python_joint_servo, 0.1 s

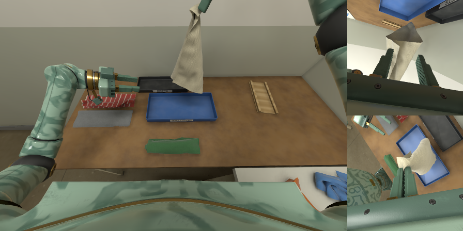R joints 105 17 -52 64 157 -144 -132, 538 -78 443, -7 43 -90, 90 -36 -24, 2. L joints 28 35 -9 111 116 -85 -19, 490 153 221, 28 -88 -38, 95 30 0, 45. Torso joints 324. Base. Head 0 58. Camera 141 0 545, 53 0 -85, 0 -100 0
right.servo_j([1.824, 0.291, -0.916, 1.111, 2.732, -2.516, -2.307])
right.gripper.move(0.002)
left.servo_j([0.490, 0.604, -0.160, 1.932, 2.020, -1.492, -0.330])
left.gripper.move(0.045)
torso.move(0.324)
base.move(0.000, 0.000, 0.000)
head.move(0.002, 1.012)

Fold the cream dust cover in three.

right.servo_j([1.836, 0.297, -0.942, 1.156, 2.692, -2.504, -2.405])
right.gripper.move(0.001)
left.servo_j([0.499, 0.605, -0.165, 1.911, 2.044, -1.506, -0.348])
head.move(0.003, 1.012)
